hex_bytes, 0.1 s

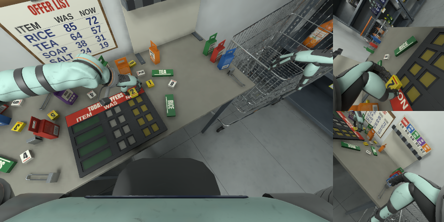R 379 314 278, 0 100 0, -56 0 83, 81, tips 13 -10 103, 18 89 104, 3 90 105. L -140 435 309, -7 99 11, -85 0 -52, 24, tips 13 -19 104, 18 -56 105, 3 -57 105. Base. Head 0 54. Camera 503, 0 89 45, 100 0 0

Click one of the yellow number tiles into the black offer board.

7FB8008038008008000008008008008008008008008008008177DD83E800800800E1D800800800800800800800800800800800800800800
